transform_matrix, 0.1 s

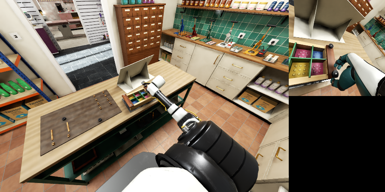R 474 -512 101, 1 1 -100, 76 -65 0, 36, tips 14 21 124, 24 72 126, 6 72 126, -10 41 63, -22 40 57. Base. Head -40 46. Camera 54 -58 693, 53 -45 -72, -64 -77 0
matrix: 0.655 0.756 0.007 0.474 0.756 -0.655 0.014 -0.512 0.015 -0.004 -1.000 0.101; gripper: 0.036; thumb: 0.014 0.021 0.124; index: 0.024 0.072 0.126; middle: 0.006 0.072 0.126; ring: -0.010 0.041 0.063; little: -0.022 0.040 0.057
base: 0.000 0.000 0.000
head: -0.698 0.799

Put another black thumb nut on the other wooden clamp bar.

matrix: 0.478 0.878 0.004 0.497 0.878 -0.478 0.017 -0.479 0.016 -0.005 -1.000 0.116; thumb: 0.015 0.021 0.125; middle: 0.006 0.073 0.125; ring: -0.010 0.041 0.065; little: -0.022 0.040 0.058
